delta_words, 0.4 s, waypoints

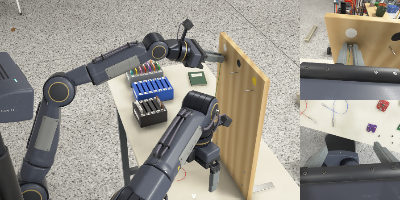R 96 824 792, 0 100 0, 60 0 -80, 110. L 197 686 1166, 91 34 24, 26 0 -97, 12. Camera 1905, -2 59 81, 100 4 0

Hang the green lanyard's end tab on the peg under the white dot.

R right 0 L right 0 open 17
